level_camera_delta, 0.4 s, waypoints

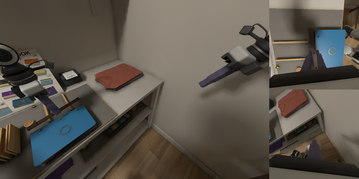R 314 251 327, -35 89 28, 94 31 17, 0. L -368 350 252, 7 100 -4, 79 -8 -61, 19. Base. Camera 437, 0 66 75, 100 0 0

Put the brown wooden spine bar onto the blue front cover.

R500500500500500500501 L500507491497515499481 B500500500
